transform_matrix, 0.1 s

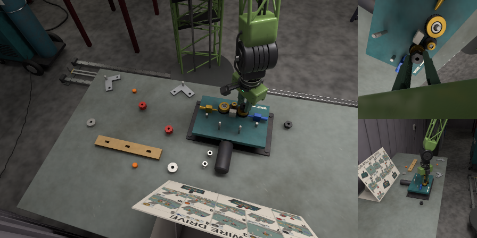R 821 -50 941, 0 0 -100, -94 -33 0, 26. Base. Camera 1264 -305 1648, -54 3 -84, 20 97 -10
matrix: 0.335 -0.942 0.002 0.821 -0.942 -0.335 -0.001 -0.050 0.001 -0.001 -1.000 0.941; gripper: 0.026
base: 0.000 0.000 0.000

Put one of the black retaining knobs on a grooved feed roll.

matrix: -0.008 -1.000 0.001 0.821 -1.000 0.008 -0.001 -0.051 0.001 -0.001 -1.000 0.941; gripper: 0.015
